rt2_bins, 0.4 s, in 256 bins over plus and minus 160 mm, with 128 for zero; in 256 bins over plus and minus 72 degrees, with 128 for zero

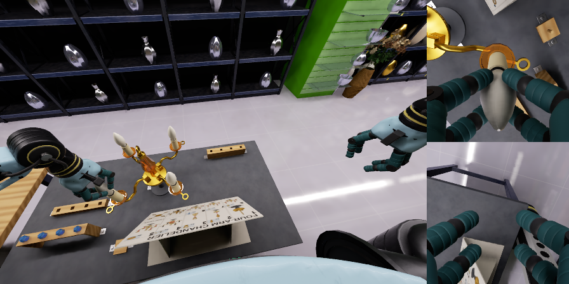R 275 -469 400, 0 0 -100, -96 -27 0, 33, tips 18 -25 131, 19 24 131, -19 24 131, -19 -24 131. L 374 310 282, 2 -1 -100, -85 52 -2, 7, tips 19 11 130, 19 -12 130, -19 -10 130, -19 11 130. Base. Head -10 50. Camera 128 -14 739, 63 -11 -77, -17 -98 0

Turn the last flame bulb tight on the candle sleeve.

0 128 128 128 128 128 128 179 128 128 128 128 128 128 128 128 128 128 128 128 128 128 128 128 128 128 209 129 142 131 127 108 135 127 108 135 127 147 134 128 128 128 128 128
